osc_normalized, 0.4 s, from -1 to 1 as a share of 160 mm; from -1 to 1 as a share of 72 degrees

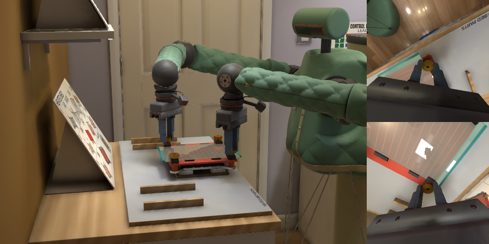R 717 304 91, 0 1 -100, 70 72 0, 26. L 544 469 92, 0 0 -100, 65 76 0, 26. Base. Camera 872 1803 501, -13 -96 -23, -99 14 -1

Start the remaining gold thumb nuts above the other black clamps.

[0.006, -0.003, -0.002, -0.007, -0.002, -0.651, 0.98, 0.002, 0.001, -0.002, 0.000, 0.000, -0.638, 0.97, 0.000, 0.000, 0.000]
